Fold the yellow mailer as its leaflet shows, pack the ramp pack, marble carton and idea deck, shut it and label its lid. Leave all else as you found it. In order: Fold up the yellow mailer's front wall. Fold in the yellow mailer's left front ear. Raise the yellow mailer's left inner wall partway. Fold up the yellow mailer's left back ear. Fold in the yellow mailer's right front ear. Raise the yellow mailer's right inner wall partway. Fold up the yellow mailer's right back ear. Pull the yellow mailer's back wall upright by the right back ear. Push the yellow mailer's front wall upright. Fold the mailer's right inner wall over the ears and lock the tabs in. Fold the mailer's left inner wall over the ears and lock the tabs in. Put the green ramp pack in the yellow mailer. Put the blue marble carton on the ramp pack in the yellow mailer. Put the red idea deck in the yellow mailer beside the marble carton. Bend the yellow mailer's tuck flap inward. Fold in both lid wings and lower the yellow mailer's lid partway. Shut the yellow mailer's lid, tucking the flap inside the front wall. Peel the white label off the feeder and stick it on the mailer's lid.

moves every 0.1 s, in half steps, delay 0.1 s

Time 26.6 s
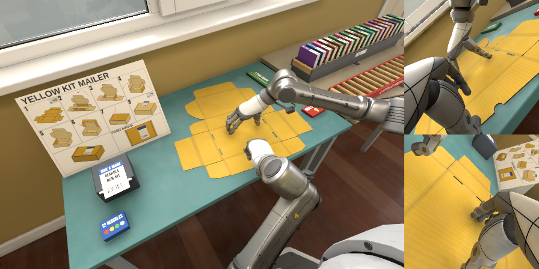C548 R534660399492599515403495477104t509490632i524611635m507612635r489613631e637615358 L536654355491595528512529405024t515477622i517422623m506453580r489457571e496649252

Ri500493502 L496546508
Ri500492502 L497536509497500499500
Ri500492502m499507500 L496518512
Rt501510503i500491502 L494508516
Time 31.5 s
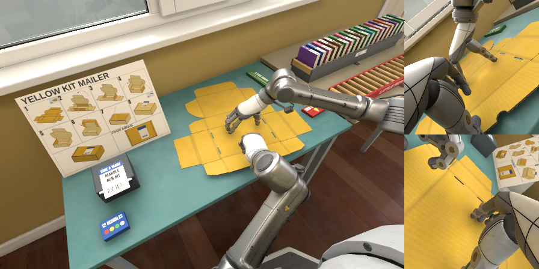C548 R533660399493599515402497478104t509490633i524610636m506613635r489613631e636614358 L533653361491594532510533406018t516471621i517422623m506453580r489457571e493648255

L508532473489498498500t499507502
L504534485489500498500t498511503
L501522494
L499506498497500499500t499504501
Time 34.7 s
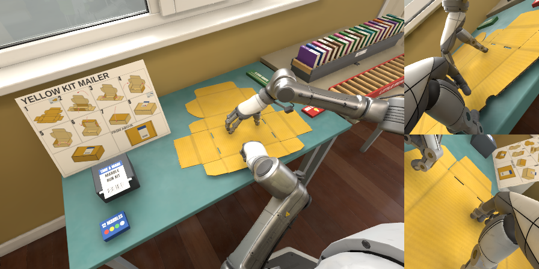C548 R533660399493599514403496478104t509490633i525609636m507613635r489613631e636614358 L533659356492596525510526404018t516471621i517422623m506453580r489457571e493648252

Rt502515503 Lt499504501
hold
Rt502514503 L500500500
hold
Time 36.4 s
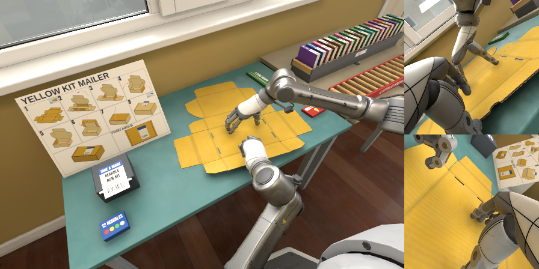C548 R533660399493599514403496478104t509490633i525609636m506613635r489613631e636614358 L532654361490589545507546411029t514482622i517422623m506453580r489457571e491648248

L493470522t502491499e491496523
L490470528500500500500t502489499
L489476537496500501500t502487499
L486486543493500500500t502486499
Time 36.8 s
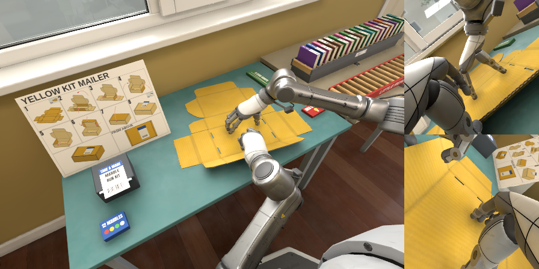C548 R533660399493599515403496478104t509490633i524609636m506613635r489613631e636614358 L531648364490588547508548412030t514483622i517422623m506453580r489457571e490647252

L484494552494500499500t502486500
Rt502514503i504488502 L483498557497500499500
L483500557503502501500
L482506558506502501500e488490535
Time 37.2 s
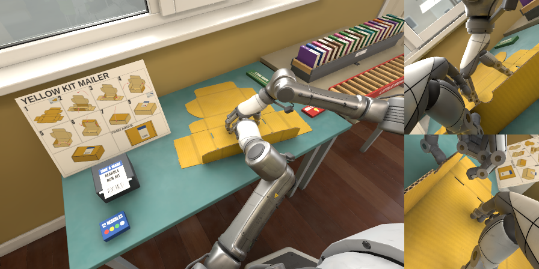C548 R533660399493599514403496478104t509490633i525609636m506613635r489613631e636614358 L528647373490590543508544411021t516474622i517422623m506453580r489457571e490646262

L483516557507500500500t501496499e489490530
L485520549507500500500t501497499
L496508515503500501500t500499500
Rt502513503 L508494483494500499500i498490503
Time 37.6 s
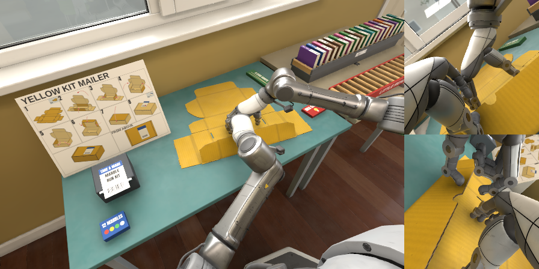C548 R533660400494599513402497479104t509491633i526610635m507613635r489613631e635614358 L525648383490587548508549413014t516472621i518430621m506453580r489457571e488644267

Ri502488503 L516490460487500499500t499502501i498489503
L519496446480500499500t499503501
L518510444476500500500t499504501i500500499
L510520447473502499500t499504500i500503499e500502493
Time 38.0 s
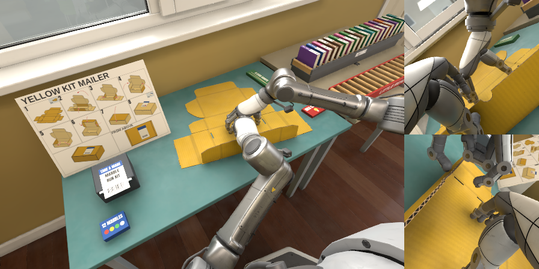C548 R533660400493599514402496478104t509490633i525609636m506612635r489613631e636614358 L528647375491591540508541409022t516474622i516418624m506453580r489457571e489645265

L470522453476508500500e459492482
L426518456479516502500e415478468
Rt502513503m501500500 L404516459482522502500
L401514458482524502500
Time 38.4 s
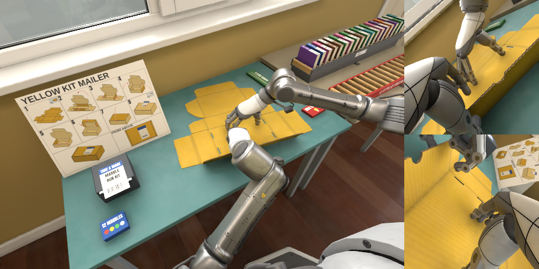C548 R533660399493599514402496478104t509490633i525609636m506612635r489613631e636614358 L519652364492596526501526403024t515477622i517421623m506453580r489457571e482643260

Rt502512503 L403514460482522502500
Rt502511503m500501500 L409512463485520503500
L443506476489514502500
hold
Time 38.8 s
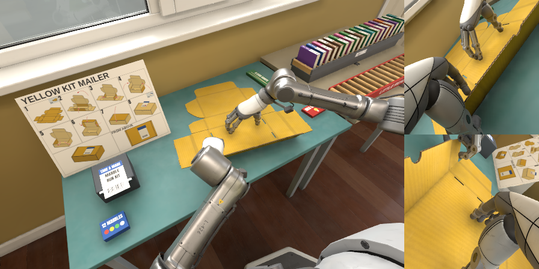C548 R533660399493599514403496478104t509490633i525608636m507613635r489613631e636614358 L500654355493598516485515402024t515477622i517421623m506453580r489457571e460633250

L498500501
Ri503490502
hold
hold
L494496523496506501500
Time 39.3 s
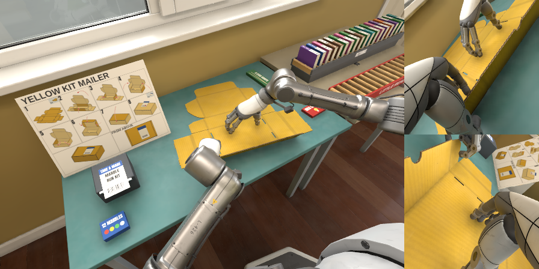C548 R533660399493599514403496478104t509489633i524608636m507613635r489613631e636614358 L499654355494599515484514402024t515477622i517421623m506453580r489457571e457631249

L490492546491514501500
L493486553492526503500
L503484547492534503500
L507482539494536502500
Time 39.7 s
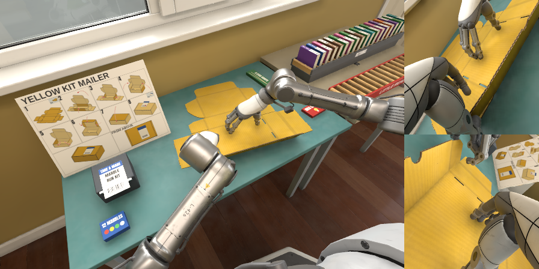C548 R533660399493599514403496478104t509489633i524608636m507613635r489613631e636614358 L498653362494599511474509404025t515477622i517421623m506453580r489457571e452626259

L511484534494538502500
L516486528494538502500
L521488524494538502500
L526490521495538503500
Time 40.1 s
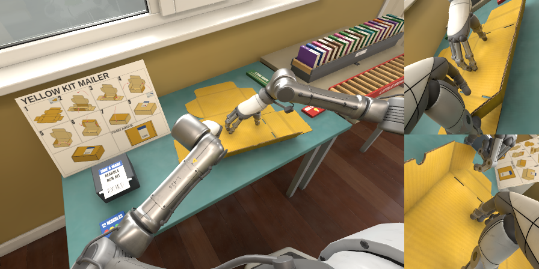C548 R533660399493599514403496478104t509489633i524608636m507613635r489613631e636614358 L500650369494599508449504414025t515478622i517421623m506453580r489457571e445616270

Rt502512503 L526492516493538505500t500498500
L530494511493538505500
L533494509493538505500
L537496504496538505500
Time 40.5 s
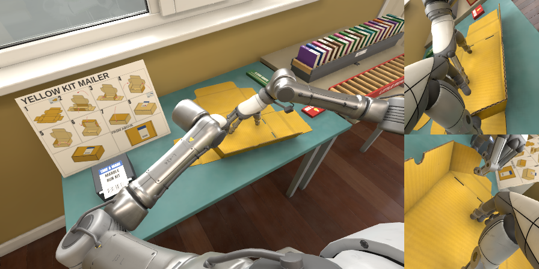C548 R533660399493599514403496478104t509489633i524608636m507613635r489613631e636614358 L505649372493600506430499429025t515478622i517421623m506453580r489457571e443608281

L537496501496536505500
L545498496495536506500t500498499
Rt502513503i504489502 L550502492496534505500
L553508488498526504500
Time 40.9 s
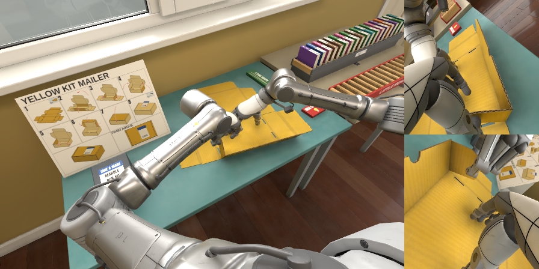C548 R533660399493599514403496478104t509489633i524608636m507613635r489613631e636614358 L512648373490599505413494451025t515478622i517421623m506453580r489457571e444603291

L551512482498518501500
L549516479500510500500
L537518480
Rt502512503 L503502498t500499500
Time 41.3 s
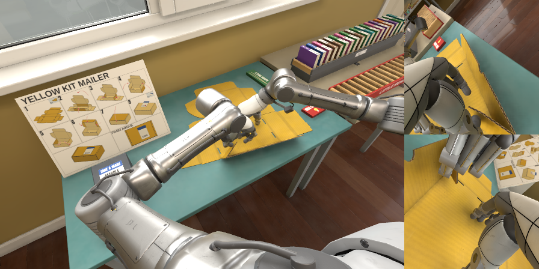C548 R533660399493599514403496478104t509489633i525609636m507613635r489613631e636614358 L524650369489599506406491467024t515477622i517421623m506453580r489457571e448604295

L465484516501498497500
L440478519501494494500
L434482509502490489500
Rt502512503 L430484497504486485500t500501500
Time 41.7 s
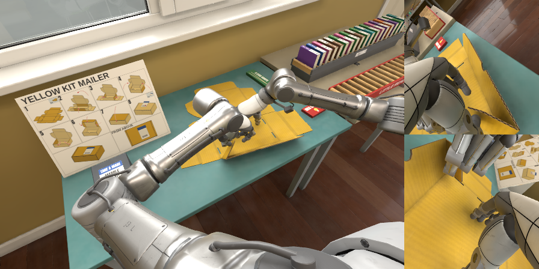C548 R533660399493599514403496478104t509489633i525608636m507613635r489613631e636614358 L520648370490599506406493466023t515476622i517421623m506453580r489457571e446602294

L435480486506486484500
Rt502511503 L455448487505490489500
L471420493504494495500
L450436508504496495500
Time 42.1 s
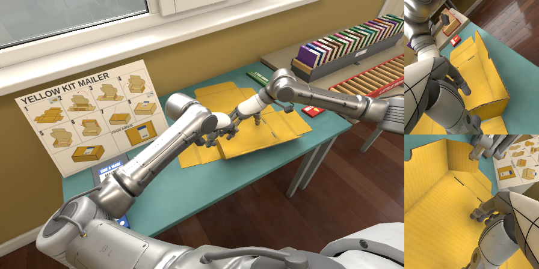C548 R533660399493599514403496478104t509489633i525608636m507613635r489613631e636614358 L507642368500600510410504458024t515477622i517421623m506453580r489457571e437599282

L415474517506494491500
L393496524508492487500
L389504525510492486500
L390510527511492488500
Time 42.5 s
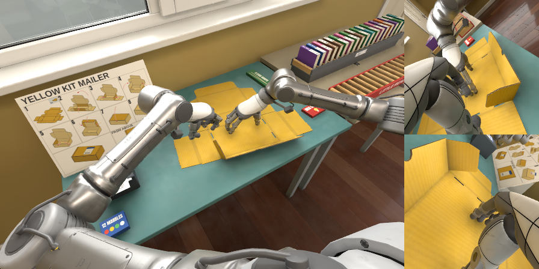C548 R533660399493599514403496478104t509489633i525608636m507613635r489613631e636614358 L492633371505599514412511454024t515477622i517421623m506453580r489457571e431592276

L398518524509492489500
L416538519509494489500
L439564513508496490500
L463582506506498491500
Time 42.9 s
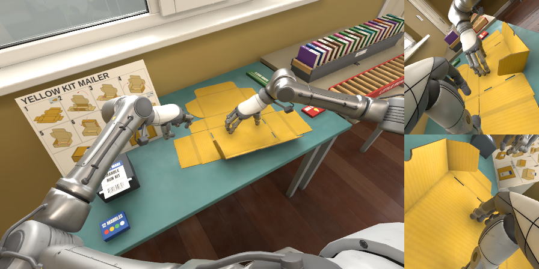C548 R533660399493599514403496478104t509489633i525608636m507613635r489613631e636614358 L471637376514597522416523451024t515477622i517421623m506453580r489457571e429593269

L484584501505500494500
L497556499
hold
hold
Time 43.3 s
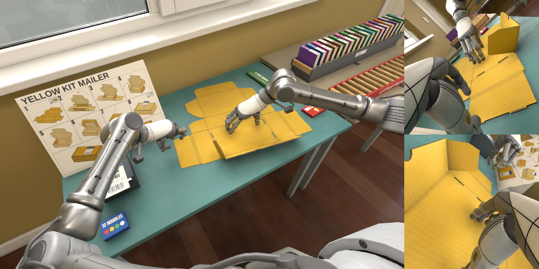C548 R533660399492599514403496478104t509489633i525608636m507613635r489613631e636614358 L466653377519595526418530452024t515477622i517421623m506453580r489457571e434601268

hold
hold
hold
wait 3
L505518504498500501500
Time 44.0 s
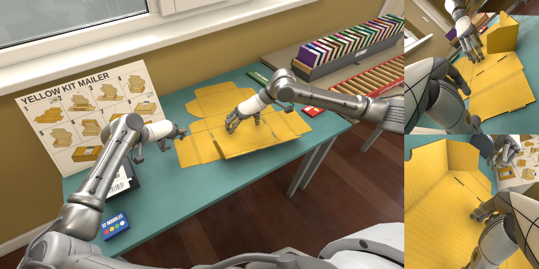C548 R533660399492599514403496478104t509489633i525608636m507613635r489613631e636614358 L466653377518595526417529452024t515477622i517421623m506453580r489457571e434601268

L508536504
Rt502512503 L511546505498500501500
L509542503499500503500
L511526505
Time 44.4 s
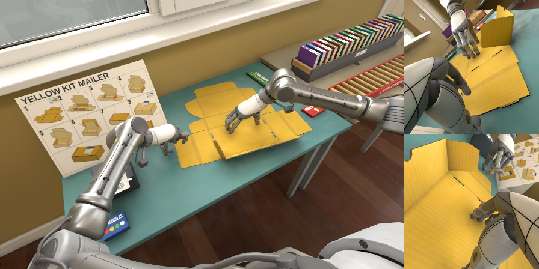C548 R533660399493599514403496478104t509489633i525608636m507613635r489613631e636614358 L468660377518595525417528451024t515477622i517421623m506453580r489457571e436604270

L513508505
L518506505t500500501
L519506506t500500502
L518506505
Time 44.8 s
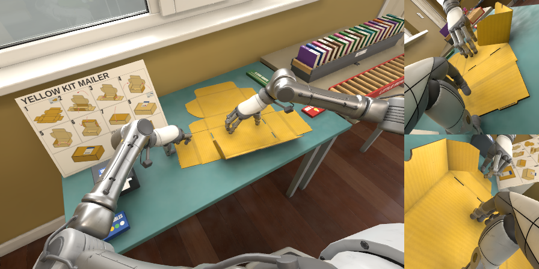C548 R533660399493599514403496478104t509489633i525608636m507613635r489613631e636614358 L470661378517595525417527451024t515477621i517421623m506453580r489457571e437605271

L518504505t500500502
L515498504501500497500
Rt502512503 L511488502501500494500t501496501
L508484502503500493500t501493500e496496498
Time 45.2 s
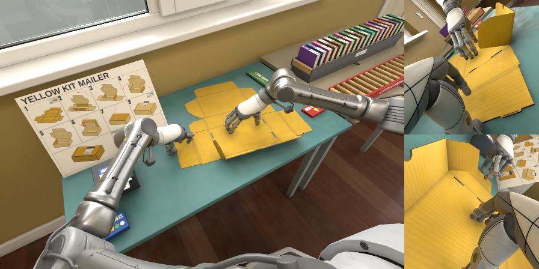C548 R533660399492599514403496478104t509489633i525608636m507613635r489613631e636614358 L472660379517595525417527451030t514483623i517421623m506453580r489457571e437606271

L508482502503500493500t501491499
Rt502512503 L508482502504500495500t502490499
L511482502504502495500t502488498
L512482504504502495500t502486497
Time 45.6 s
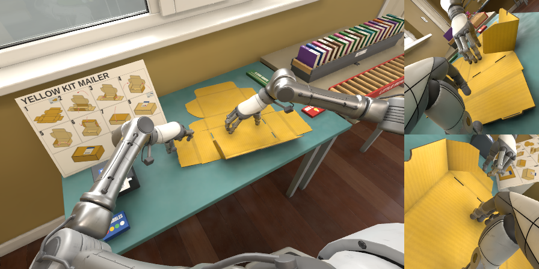C548 R533660399492599514403496478104t509489633i525608636m507613635r489613631e636614358 L472657379520594527418531452031t514484624i517421623m506453580r489457571e436605271

L512484504503500493500t503485497
Rt502511503 L515486504t503483497
L512490504501500497500t503483497
L494496499498500501500t503482496
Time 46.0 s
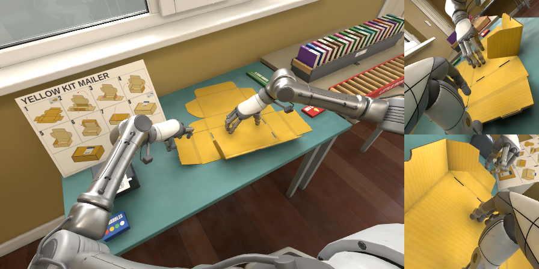C548 R533660399492599514403496478104t509489633i525608636m507613635r489613631e636614358 L473654379522594528418533453031t514484623i517421623m506453580r489457571e436604270

L476506492496500505500t503481496
L476522492496498508500
L486536497494498509500
L497536499495498506500t500497500
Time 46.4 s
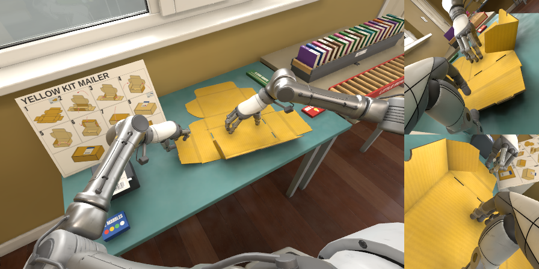C548 R533660399493599514403496478104t509489633i525608636m507613635r489613631e636614358 L469656378518595526417528452015t517468620i517421623m506453580r489457571e435603270

L507526503t500500501
L512514504500500500500t500502501
L516504506t499503501
L518500505502500499500t500502500
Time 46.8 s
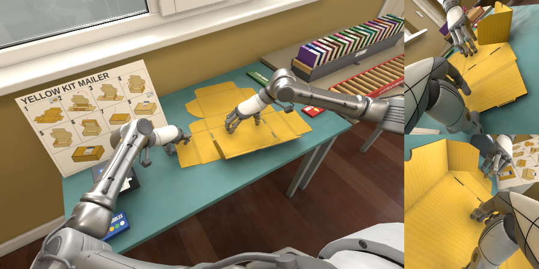C548 R533660399492599514403496478104t509489633i525608636m507613635r489613631e636614358 L469661378516596524417526451019t516472621i517421623m506453580r489457571e436605271

L518498505t500501500
L512500504501500497500
hold
hold
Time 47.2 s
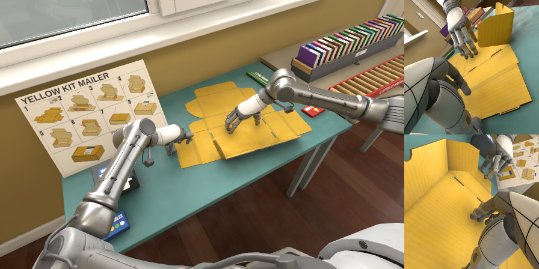C548 R533660399492599514403496478104t509489633i525608636m507613635r489613631e636614358 L471661379517595525417527451027t515480622i517421623m506453580r489457571e437605271

L507488503504500495500t501494500
L508476502506502491500
L511470502507502488500t501492499
L512470504505502489500
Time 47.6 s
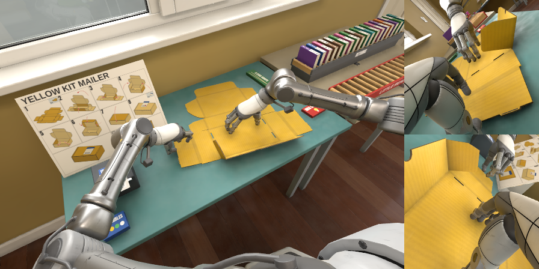C548 R533660399492599514403496478104t509489633i525608636m507613635r489613631e636614358 L471658378520594527418531453028t514481623i517421623m506453580r489457571e437606270

L518470505t502490498
L523470506t502488498e493488505
L528472510500500500500t502487498
L533470509t503485498
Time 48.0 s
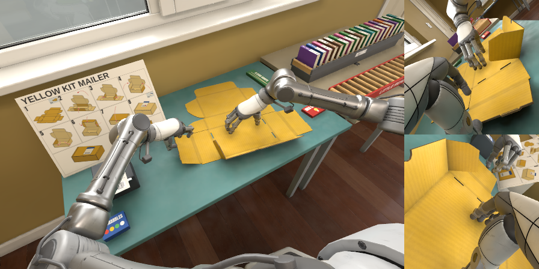C548 R533660399492599514403496478104t509489633i525608636m507613635r489613631e636614358 L473652379523593528418534453030t514483623i517421623m506453580r489457571e436604270

L534460511500500500500
L536448510501500497500t502487498
L551436514505500489500
L568430519511502480500t501496499
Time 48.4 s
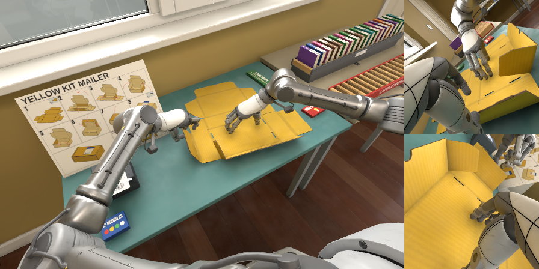C548 R533660399492599514403496478104t509489633i525608636m507613635r489613631e636614358 L480642381523593529419535453017t516470621i517421623m506453580r489457571e434601272

L586438524513502479500t500499500
L596450527510502486500t500502501
Rt501510502 L602468529506502491500t499503501e527514542
L594484528t499504501e527512542
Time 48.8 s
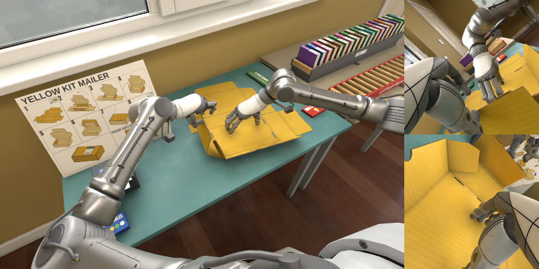C548 R533660399492599514403496478104t509489633i525608636m507613635r489613631e636614358 L498630386534587535423547458018t516471621i517421623m506453580r489457571e437603276

L530500509t499504501e509504513
L459510489499500503500t499504501
L418516479498498504500t499504501
Rt501510503 L417518477496498505500
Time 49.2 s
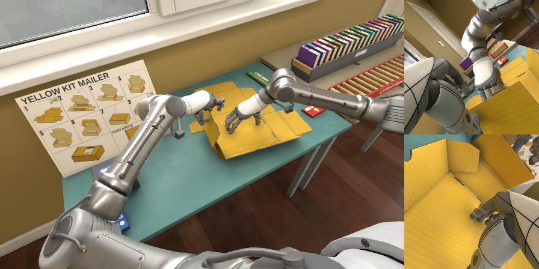C548 R533660399493599514403496478104t509488632i525608636m507613635r489613631e636614358 L500630387534587535423547458023t515476622i517421623m506453580r489457571e439603279

Rt501509503 L422538478494498509500t500502500
L427556482492500510500t500501500
L430564497492500510500
L432556515492500510500t500499500
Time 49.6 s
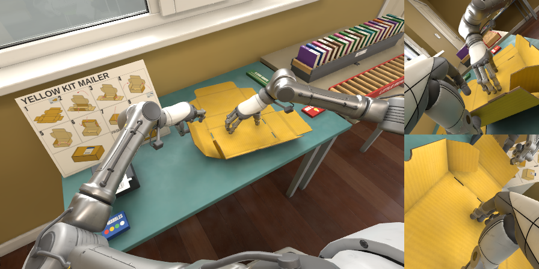C548 R533660399492599514403496478104t509489633i525608636m507613635r489613631e636614358 L486637383530590532421542456025t515478622i517421623m506453580r489457571e435602272

L444534550494502509500
Rt501509502 L458516580495502506500
L477510593495502506500
Ri503490502 L494518587495502506500
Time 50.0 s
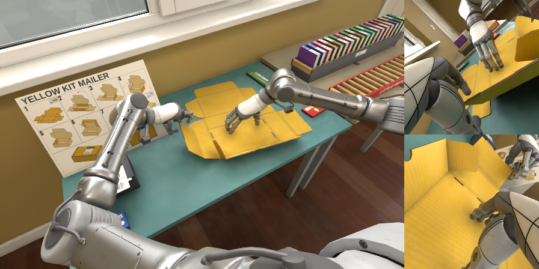C548 R533660399492599514403496478104t509488633i525608636m507613635r489613631e636614358 L472646394526593527418536455024t515477622i517421623m506453580r489457571e439601283

Rt501510503 L528530559494502509500
L553536532495500511500e529502539
Rt501509502 L542524512
L518508505
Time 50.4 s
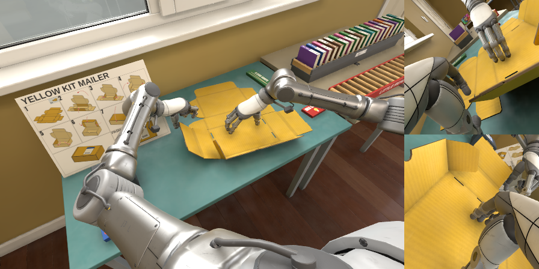C548 R533660399492599514403495478104t509489633i525608636m507613635r489613631e636614358 L478652404521595523416530455024t515477622i517421623m506453580r489457572e447600298

L503502501
hold
hold
Rt501508502
L501510502
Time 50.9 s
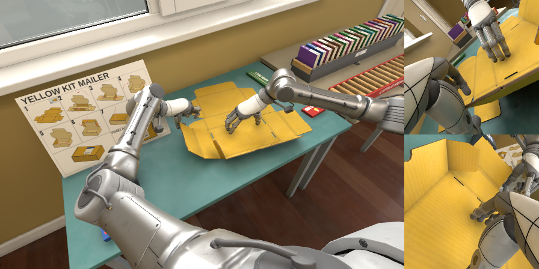C548 R533660399493599514403496478104t509488632i525608636m507613635r489613631e636614358 L479653404520595524416530455024t515477622i517421623m506453580r489457571e448600298

L504526502
L508540502
Rt501507502 L508544502
L511534502
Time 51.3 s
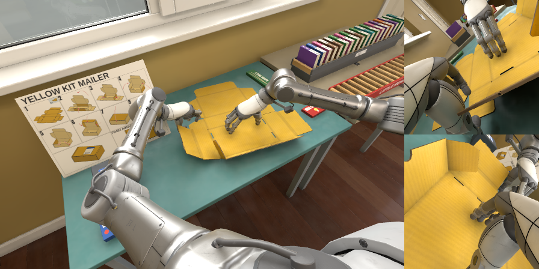C548 R533660399493599514403496478104t509488632i525608636m507613635r489613631e636614358 L480658405521595524416530455024t515477622i517421623m506453580r489457571e450602299

Rt501506501 L512516504
L514506503
L515506504
L515506504
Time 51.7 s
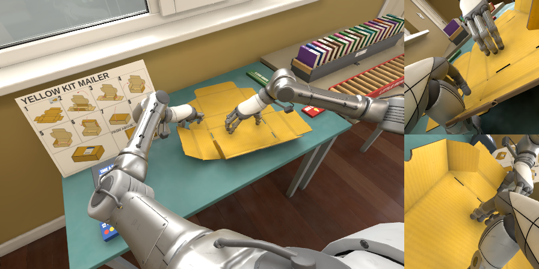C548 R533660399493599514403496478104t509488632i524608636m507613635r489613631e636614358 L482661405520595524416529455024t515477622i517421623m506453580r489457571e452604300

L516506506
L515500504t500500501
L512488504
L509478503499498498500t501496500
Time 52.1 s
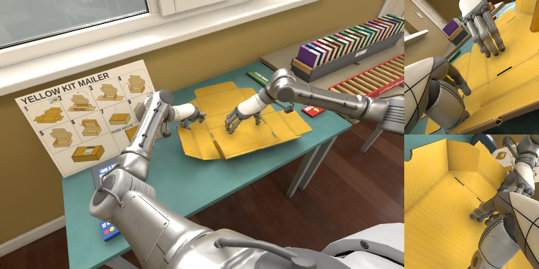C548 R533660399493599514403496478104t509488632i524608636m507613635r489613631e636614358 L484660406520595523416529454029t514482623i517421623m506453580r489457571e452604300

L509472503498498501500t501494500
L512472504t501492499
L515472504t502491499
L519472506500500500500t502490498
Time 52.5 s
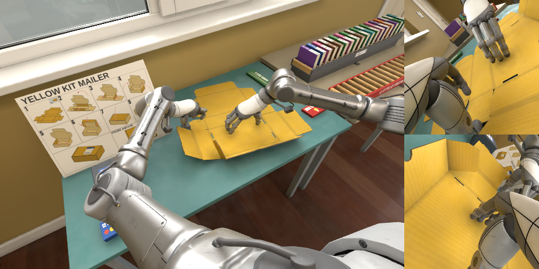C548 R533660399493599514403496478104t509488632i525608636m507613635r489613631e636614358 L485656406518596523416527453030t514483623i517421623m506453580r489457571e451603300

L524472508498500501500t502488498
L527476508498500501500t502487498
L529480507t502486498
L533486509502500496500t502486498e504496509
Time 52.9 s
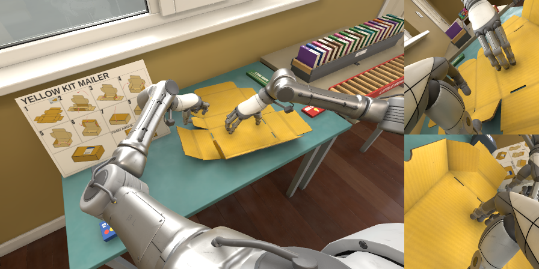C548 R533660399493599514403496478104t509488632i524608636m507613635r489613631e636614358 L488649407517596522415525453029t514482622i517421623m506453580r489457571e450600301

L541492511507502486500t502486499
L549498512510502479500t502486500
L555508513513504477500
L552514513511502478500t500499502
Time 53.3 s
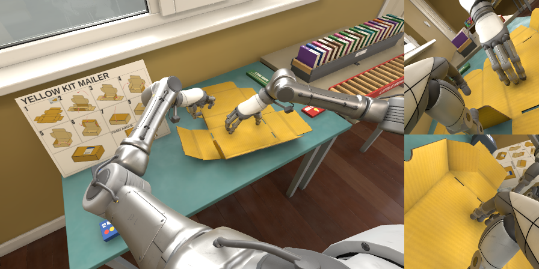C548 R533660399493599514403496478104t509488632i524608636m507613635r489613631e636614358 L496645409525593527418535456011t518464618i517421623m506453580r489457571e451600302

Ri504489502 L549512512509502482500t498507504
L547504512508502487500t499507503
L544512511504500492500t499507503
L542522512502500496500t499507502
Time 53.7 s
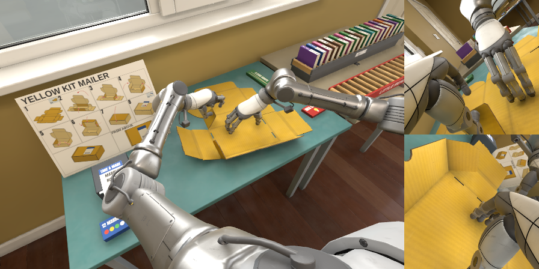C548 R533660399493599514403496478104t509489632i525609636m507613635r489613631e636614358 L506647412536588532421547460018t516471622i517421623m506453580r489457571e457607303

L540530512t499506500
L531532510
L523534506t500503500
L507516503499498503500
